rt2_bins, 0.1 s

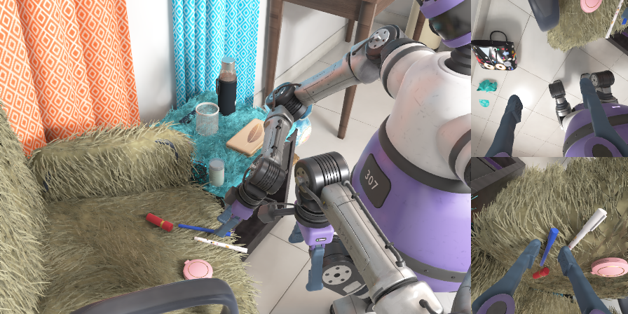R 474 -141 112, 46 -15 -87, 31 95 0, 33. L 376 177 329, 0 0 -100, 0 -100 0, 100. Camera 649 748 1054, -17 -77 -62, -98 19 4

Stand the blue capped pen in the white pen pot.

0 128 128 124 128 128 128 194 128 128 128 128 128 128 0
